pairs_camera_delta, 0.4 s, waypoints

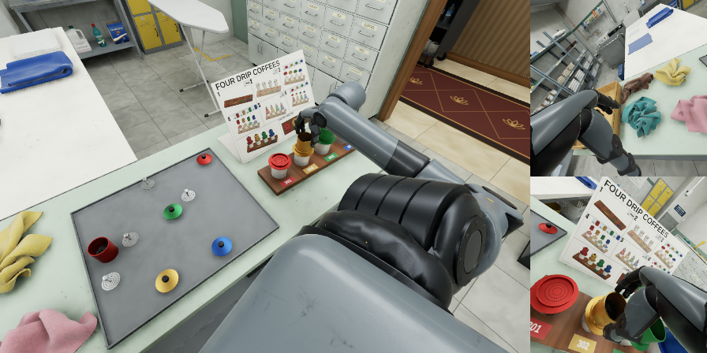R 139 -135 783, -1 64 77, -44 -69 57, 60, tips 17 9 123, 27 85 125, 6 85 124, -13 40 66. L -586 349 95, 1 64 77, 89 35 -30, 96, tips 17 13 122, 29 -106 123, 6 -107 125, -18 -107 121. Base. Head -52 50. Camera 659, 0 -64 -77

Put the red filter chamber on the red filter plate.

R: position x=-40 y=-10 z=-44 rotation rx=+0.0 ry=+0.0 rz=-0.5 grip=+6 thumb thumb_x=+0 thumb_y=-2 thumb_z=+0 index index_x=+0 index_y=+2 index_z=+0 middle middle_x=+0 middle_y=+2 middle_z=+0 ring ring_x=+0 ring_y=+0 ring_z=+0 | L: position x=+0 y=+0 z=+0
